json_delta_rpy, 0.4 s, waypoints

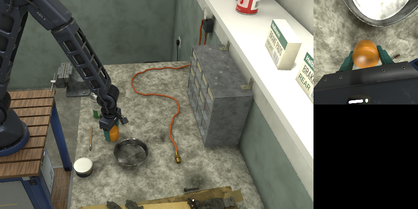R 620 -120 33, 0 0 -100, -52 -85 0, 65. Camera 680 -1052 1028, 11 74 -66, 99 -13 3

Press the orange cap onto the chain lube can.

{"arm": {"position": {"x": -5.6, "y": 14.2, "z": 139.9}, "rotation": {"roll": 0.0, "pitch": -0.3, "yaw": -15.1}, "grip": 0.50}}
